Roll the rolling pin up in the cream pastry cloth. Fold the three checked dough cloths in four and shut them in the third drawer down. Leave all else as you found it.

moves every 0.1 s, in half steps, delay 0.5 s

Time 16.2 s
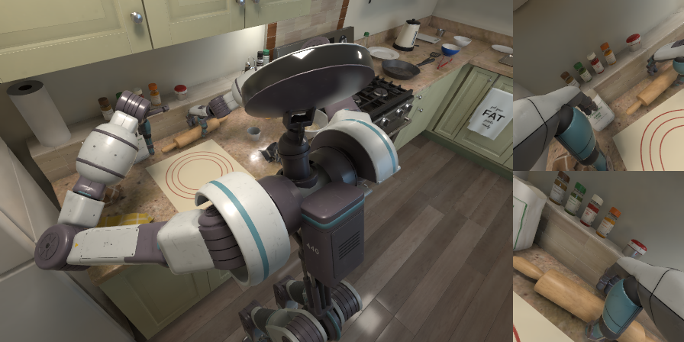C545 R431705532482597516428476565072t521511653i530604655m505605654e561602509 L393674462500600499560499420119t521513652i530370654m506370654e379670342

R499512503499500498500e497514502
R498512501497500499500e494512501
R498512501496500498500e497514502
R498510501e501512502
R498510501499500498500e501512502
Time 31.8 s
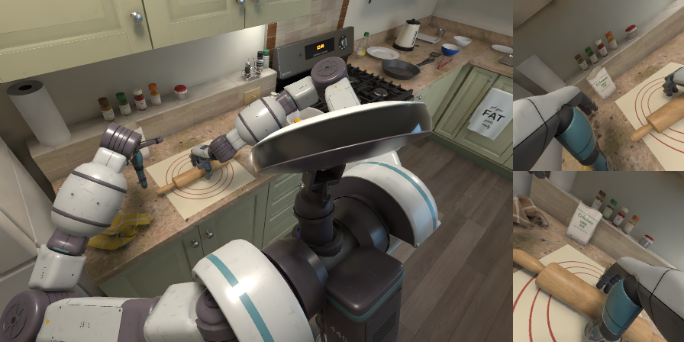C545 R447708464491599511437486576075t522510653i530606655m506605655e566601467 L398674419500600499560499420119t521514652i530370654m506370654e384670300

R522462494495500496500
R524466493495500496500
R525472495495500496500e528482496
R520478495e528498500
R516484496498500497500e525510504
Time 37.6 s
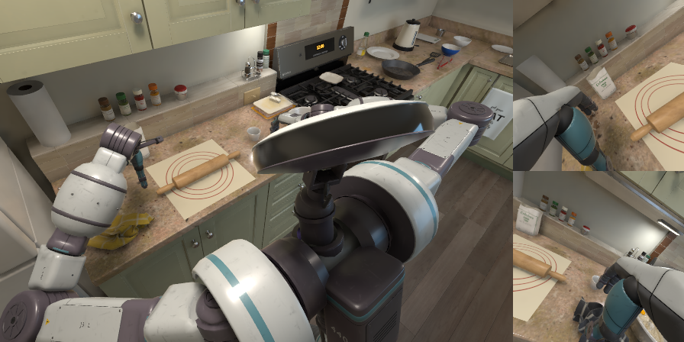C545 R532678481481597516449477583075t522510653i530606655m506605655e670623429 L398674419500600500560500420119t521514652i530370654m506370654e384670299

R469508485498498501500e469570515
R469512485496498500500e466562517
R467514486495500498500e462552522
R466514489492500498500e463540523
R465516487492498498500e463532523
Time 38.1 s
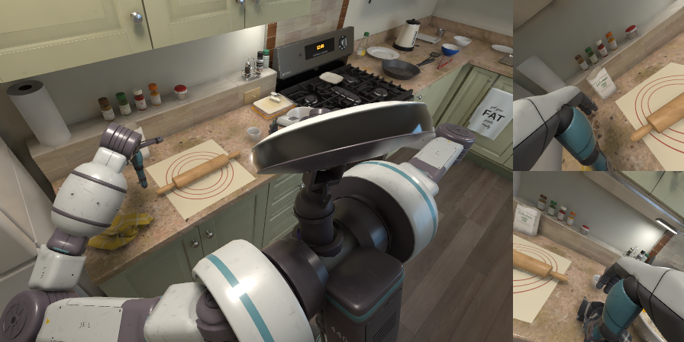C545 R528680477481597516450476584075t522510653i530606655m506605655e666644431 L398674419500600499560499420119t521514652i530370654m506370654e384670300

R465516487492498498500e461530524
R466514485492498498500e461524524
R464512486494498497500e459520525
R464510486494496497500e459516525
R463510484494496497500e459514525
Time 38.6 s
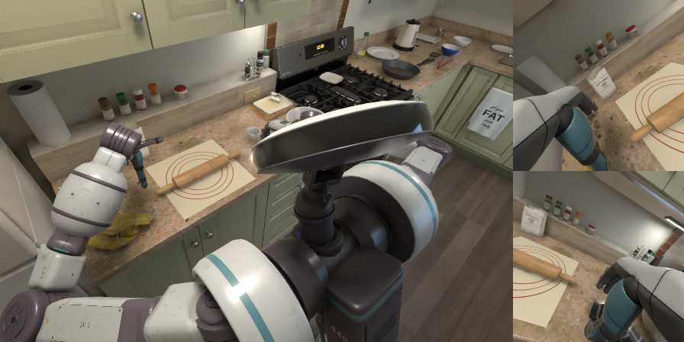C545 R520682474481597512450480584075t522510653i530606655m506605655e658655435 L398674419500600499560499420119t521514652i530370654m506370654e384670300

R465508483495496496500e459510525
R465504483497496495500e457506526
R467504482497496495500e458506524
R468502484497496495500e460504523
R469500485497494495500e460500523
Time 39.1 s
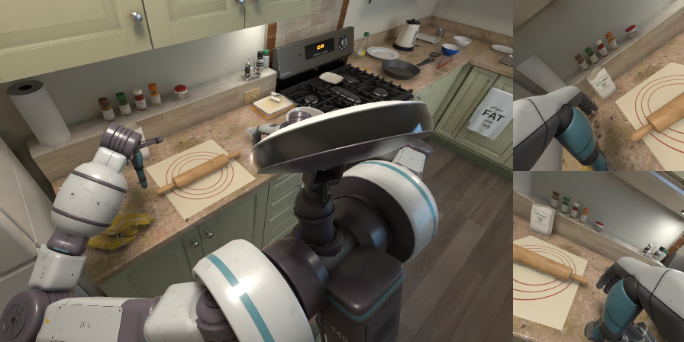C545 R510687470483599504447488584075t522510653i530606655m506605655e646662443 L398674419500600499560499420119t521514652i530370654m506370654e384670300

R471502485497494495500e462498522
R472500484499496494500e464494522
R476498486499496494500e465494520
R477500488499496494500e469496518
R479500487500496496500e469496515
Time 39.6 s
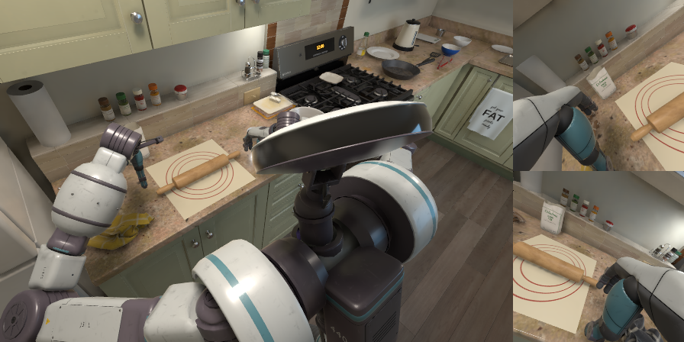C545 R501687465488599501443493582075t522510653i530606655m506605655e635663449 L398674419500600499560499420119t521514652i530370654m506370654e384670300

R480498489502496495500e472492516
R482498489502496495500e474492515
R483498491500496496500e475494512
R486498492500496496500e479494512
R489496493e483492510
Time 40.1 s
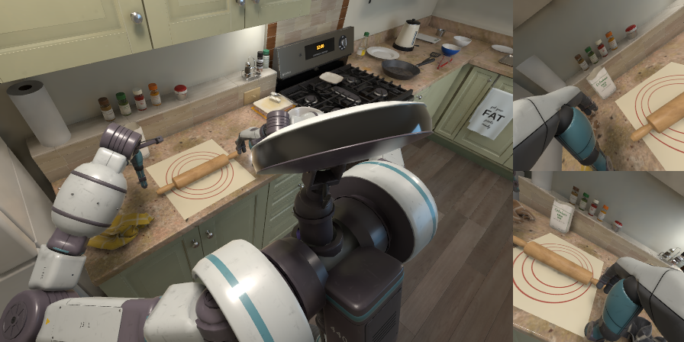C545 R495688461494600499440497580075t522510653i530606655m506605655e626662454 L398674419500600499560499420119t521514652i530370654m506370654e384670300

R489498493501498497500e484494509
R490498494501498497500e485494506
R493498495e489494504
R496500498e495496503
R497500499
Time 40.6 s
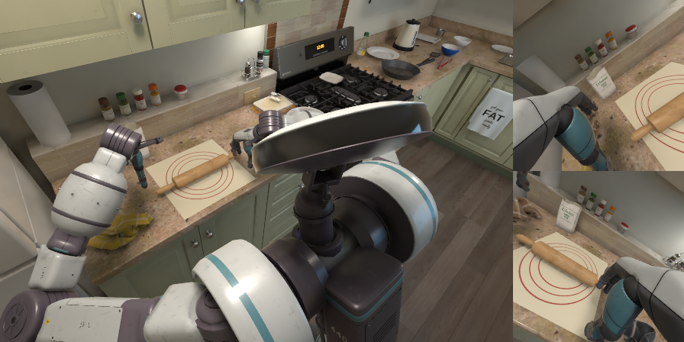C545 R491687459498600499437499577075t522510653i530606655m506605655e620660457 L398674419500600499560499420119t521514652i530370654m506370654e384670300

hold
R500498500502500499500
hold
hold
hold
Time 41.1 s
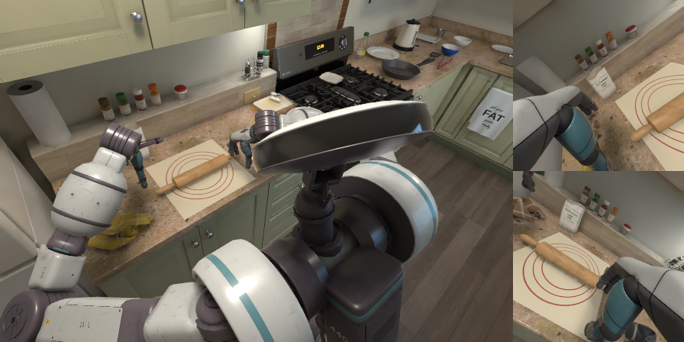C545 R489687457499600500436500577075t522510653i530606655m506605655e618659458 L398674419500600499560499420119t521514652i530370654m506370654e384670300

hold
hold
R499502498
hold
hold
hold
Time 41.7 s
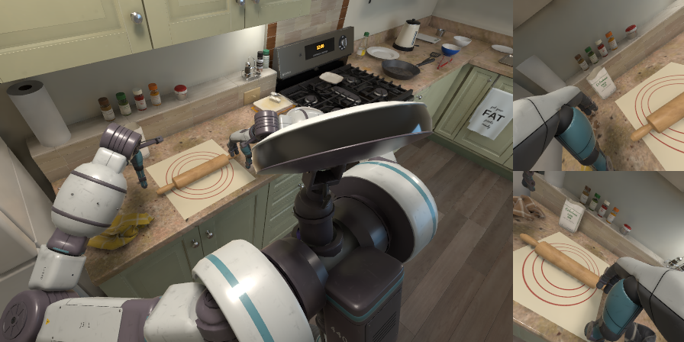C545 R489687457500600500436500577075t522510653i530606655m506605655e617659459 L398674419500600499560499420119t521514652i530370654m506370654e384670300

Rt500504501i500499500m500498500 L507500501t500498501i500502501m500502500
Rt500507501i500496500m500494500 L517502502t500495501i500505501m500506500
R500502500t500510500i500492500m500491500 L529504502t500492501i500508501m500509500
R500504500t500511500i500490500m500489500 L536506503t500490501i500510500m500510500
R500506500t500510500i500489500m500494500 L540508502500498500500t500489500i500510500m500511500
R500506500t500502500i500495500m500495500 L543510503t500489500i500510500m500511500
R500506500t499502500i500495500m500496500 L546512504t500489500i500510500m500511500
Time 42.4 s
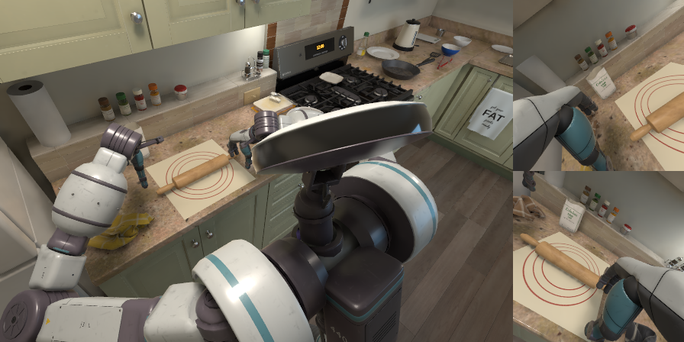C545 R489687457500600500436500577070t522513654i530605655m506603655e617659459 L400674419500600499560499420118t522511653i530373654m506372654e384670300

R500508500t500501499i500497499m500498499 L545514502t500489500i500511500m500511500
R500510500t500511498i499491498m500496499 L542516501t500489500i500511500m500511500
R502510499t500501500i500499500m499499500 L540516502500498500500t500490500i500511500m500511500
R502510499t500504500i500497500m500498500 L539518501t500490500i500511500m500511500
R500512500497498499500t500496501i500503501m500501501 L539520501t500491500i500511500m500511500
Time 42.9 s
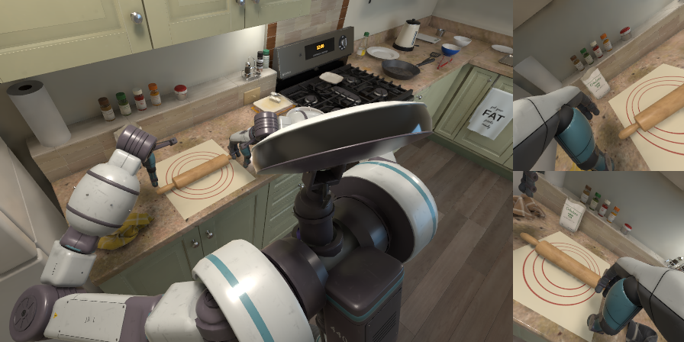C545 R488688457500600500436500577048t522524654i530593655m506593655e617660458 L409676420500600500561500421089t522497653i530387655m506387654e386673303

R500512500 L538520502t500491500i500505500m500505500
R500510500500500500500 L535520501t500498500i500504500m500504500
R500512500 L534520499500498500500t500497500
R500512500 L533522497t500499500i500503500e507510508
R500514500 L531524498t500492499i500506499m500504499
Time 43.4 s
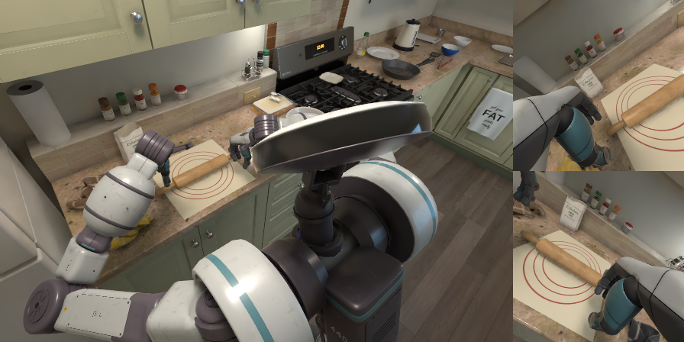C545 R489691457500600500436500577039t521529653i530588654m506589654e618660458 L420680420500600500562500421056t522481653i530405655m506404654e388677308

R500514500 L530524499t500499500i500500499m500501500
R499516498 L531528498500500500500i500498500m500499500
R500516500 L529528498500498500500
R502518499 L526530497m500499500
R502518499 L526534497
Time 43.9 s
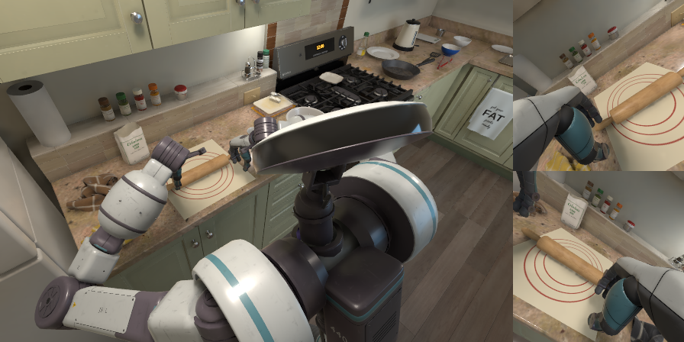C545 R489694457500600500436500577043t522526653i530589655m506590655e618662457 L430686420500600500563500422042t522474653i530412655m506410654e391681311

R501520497 L525538495
R499522498 L523538496500498500500
R499522498 L521538497
R500520500 L519534496
R500514500 L512526498
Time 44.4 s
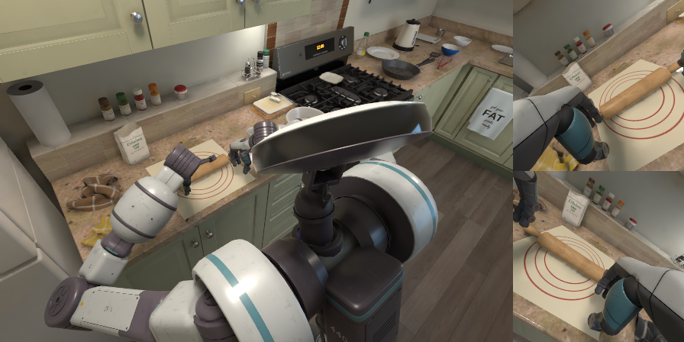C545 R489698457500600500436500577043t522526653i530589655m506590655e619663456 L436693420500600500563500423043t522474653i530410655m506410654e394685312

R502510499e504496500 L508520498
R502506499
R500502500 L502504499
hold
hold
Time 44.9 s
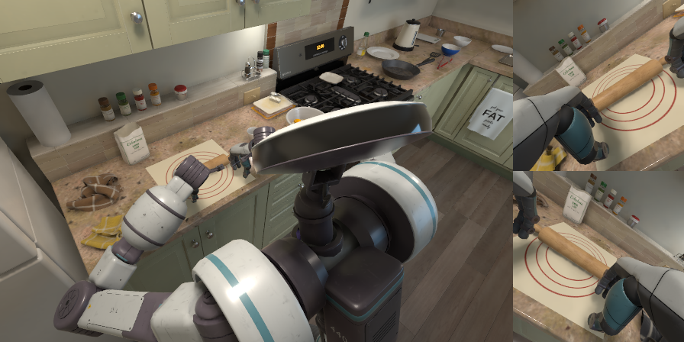C545 R489704456500600500436500577043t522526653i530589655m506590655e620666455 L442703419500600500564500423043t522474653i530410655m506410654e398691311

R498504501 L500502500
R497508499 L500508500
R496514498 L500514500e499500494
R496516498 L498518501e499500494
R495520498 L499520503e501504493
R495524498 L501522502
R493522499 L501520502
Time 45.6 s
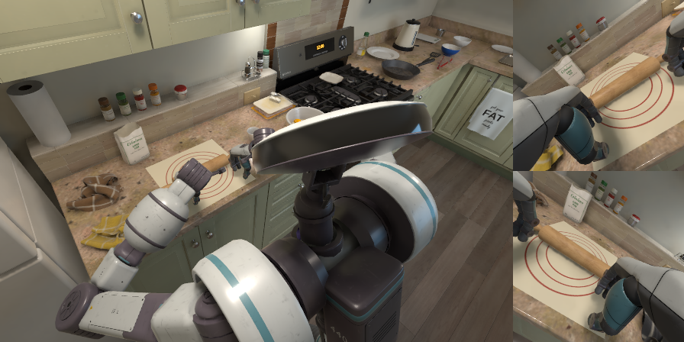C545 R489705456500600500436500577043t522526653i530589655m506590655e620666455 L443705418500600500564500423043t522474653i530410655m506410654e398692310

R495518498 L503520501
R495514498 L502516499
R497510499 L500510500
R498506501 L498504501
hold
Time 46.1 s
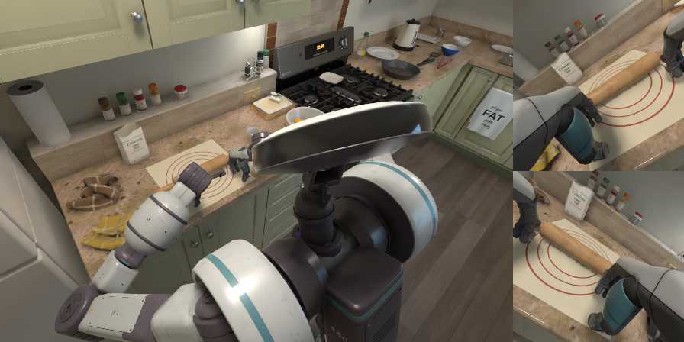C545 R487710456500600500436500577043t522526653i530589655m506590655e619668455 L443710419500600500564500423043t522474653i530410655m506410654e398693308

hold
hold
L500502500
R500504500 L500504500
R500506500 L500506500
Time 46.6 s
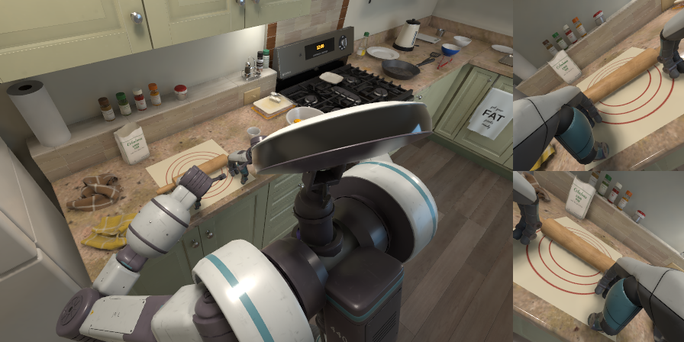C545 R486713456500600500436500577043t522526653i530589655m506590655e618670454 L443713419500600500564500423043t522474653i530410655m506410654e399694307

R500508500 L500506500
R500506500 L500506500
R499506498 L500506500
R502506499 L500508500
R502508499i500501500 L500508500
R500506500 L500508500
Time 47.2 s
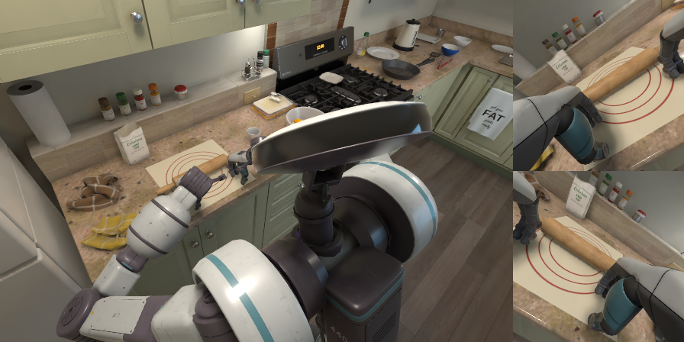C545 R486713456500600500436500577043t522526653i530589655m506590655e618670454 L443713419500600500564500423043t522474653i530410655m506410654e399695307

R500506500 L500508500
hold
Rm499500500
Ri501501500
hold
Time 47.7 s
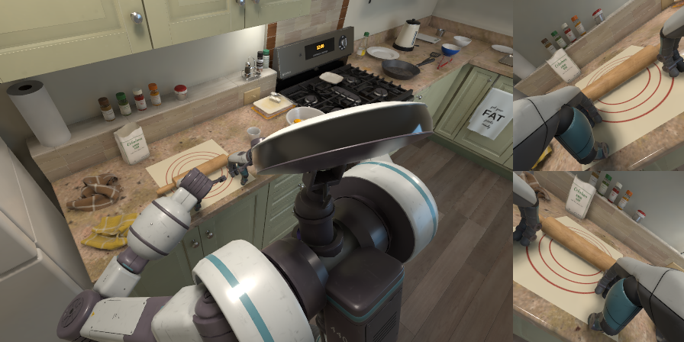C545 R486714456500600500436500577043t522526653i530590655m506590655e619670454 L443715419500600500564500423043t522474653i530410655m506410654e400695306

hold
Rt500503500i500497500m500496500 L499506503t500496500i500504500m500503500
R499506503t500505500i500496500m500495500 L498506504t500495500i500505500m500505500
R498506504m500495500 L496506505i500505500
R496506505t500505500i500496500m500495500 L496506505t500494500i500505500m500505500
R497506506t500505500i500496500m500495500 L496506505t500494500i500506500m500505500
R497506506t500505500i500496500m500495500 L496508505i500506500
R497506506t500506500i500496500m500495500 L497506506t500494499i500506499m500505500
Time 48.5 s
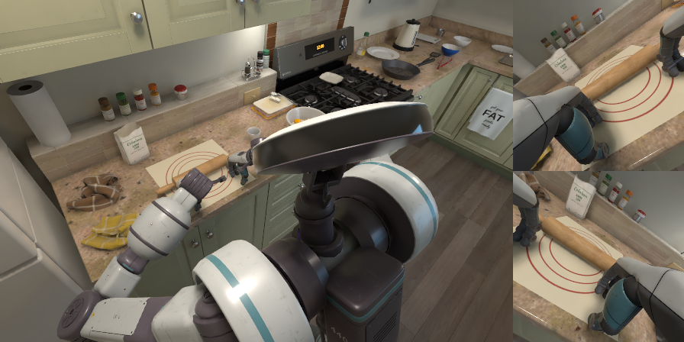C545 R486714456500600500436500577040t522527653i530588654m505588655e619670454 L443715419500600500564500423040t521473653i530412655m506412654e400695306

R497506506t500506500i500496500m500495500 L497506506t500493499i500506499m500505500
R495506507t500507499i500496500m500495500 L495506507i500506500m500505500
R495508507t500508499i500496500m500494500 L494506506t500495500m500505500
R495508507t500508499i500496500m500494500 L494506506t500495500i500504500m500505500
R497506506i500496501m500494500 L494506506t500495500i500505500m500505500
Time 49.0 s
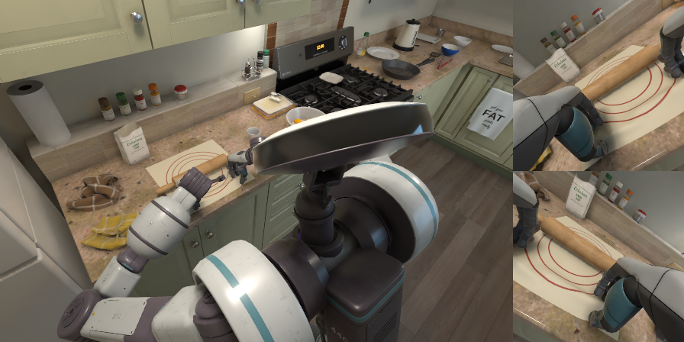C545 R486714457500600500436500576030t521531654i530583654m505580655e618671454 L442715420501600499564499423029t521469654i530419655m506419654e400695307

R497506506t500506500i500496500m500494500 Lt500493500i500505500m500505500
R497506506t500505500i500495500m500494500 L494508506t500493499i500505500m500505500
R498508504t500505500i500494500m500494500 Lt500492499i500505500m500505500
Rt500506500m500494500 L496506505t500491499i500505500m500505500
Rt500507500i500494500m500494500 Li500506500m500505500
